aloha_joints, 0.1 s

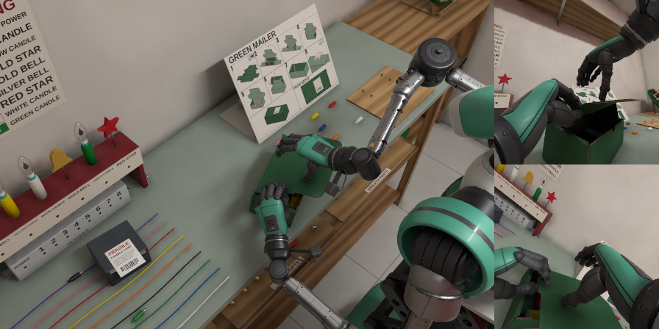R joints 112 2 -104 107 34 -90 108, 482 149 188, 48 5 -88, 87 9 48, 78, tips 14 -4 124, 21 89 126, 4 88 125, -13 90 122, -28 91 109. L joints -8 24 12 112 131 -45 -62, 465 193 132, 42 -86 -27, -58 -3 -81, 0, tips 12 -41 124, 21 -55 123, 5 -57 122, -13 -59 117, -28 -58 109. Torso joints 220. Base. Camera 9 809 1142, 45 -46 -76, -72 -69 0
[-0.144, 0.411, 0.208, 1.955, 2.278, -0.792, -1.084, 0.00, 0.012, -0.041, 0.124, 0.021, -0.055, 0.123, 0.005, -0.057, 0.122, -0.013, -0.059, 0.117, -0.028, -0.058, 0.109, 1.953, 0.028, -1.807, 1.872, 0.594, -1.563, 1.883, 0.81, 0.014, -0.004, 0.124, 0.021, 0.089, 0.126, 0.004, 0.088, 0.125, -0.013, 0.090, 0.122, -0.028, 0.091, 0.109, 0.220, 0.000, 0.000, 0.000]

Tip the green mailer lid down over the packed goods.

[-0.146, 0.414, 0.207, 1.958, 2.277, -0.788, -1.079, 0.00, 0.026, -0.072, 0.107, 0.020, -0.044, 0.118, 0.005, -0.050, 0.118, -0.013, -0.058, 0.118, -0.028, -0.058, 0.109, 1.969, 0.053, -1.731, 1.886, 0.702, -1.574, 1.818, 0.67, 0.015, 0.003, 0.125, 0.021, 0.082, 0.126, 0.004, 0.080, 0.126, -0.013, 0.082, 0.122, -0.028, 0.085, 0.109, 0.220, 0.000, 0.000, 0.000]
